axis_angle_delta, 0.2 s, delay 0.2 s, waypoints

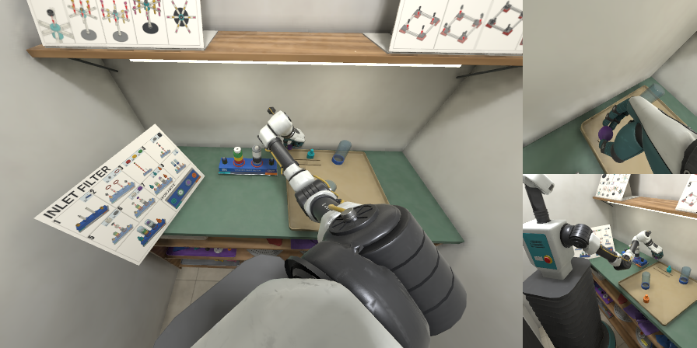R 480 -567 96, 17 -4 -99, -20 -98 0, 22, tips 15 25 124, 24 62 126, 7 63 126, -10 41 60, -21 40 55. Base. Head -38 50. Camera 59 -53 669, 49 -39 -77, -62 -79 1

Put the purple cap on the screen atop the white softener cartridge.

position: 2.3 8.4 5.7; rotation: 0.28 0.12 0.95 0.8; gripper: 0.8; thumb: 0.1 0.7 -0.1; index: -0.1 -0.5 -0.1; middle: 0.0 -0.1 -0.1; ring: 0.0 0.1 -0.1; little: 0.0 0.0 -0.1
base: 0.0 0.0 0.0
head: 0.2 0.0
